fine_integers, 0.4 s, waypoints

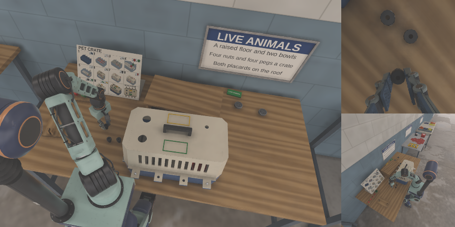R 430 169 65, 0 0 -100, -88 47 0, 26. Base. Camera -223 -269 1192, 58 6 -81, 17 -98 5
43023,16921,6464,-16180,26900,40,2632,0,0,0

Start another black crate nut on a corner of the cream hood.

45494,11816,19591,-21420,23053,-68,1619,-2,-2,0
